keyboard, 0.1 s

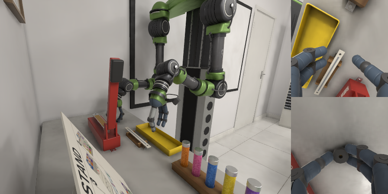R -185 359 856, 0 100 0, 91 0 42, 19, tips 0 -18 145, 12 18 147, -12 18 147. L 55 248 544, 0 100 0, -56 0 -83, 42, tips 0 30 146, 12 -29 147, -12 -29 147. Base. Camera 1176, 1 23 97, 100 -2 0

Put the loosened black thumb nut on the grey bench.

R> r11 z5 thumb 0 -2 0 index 0 2 0 middle 0 2 0
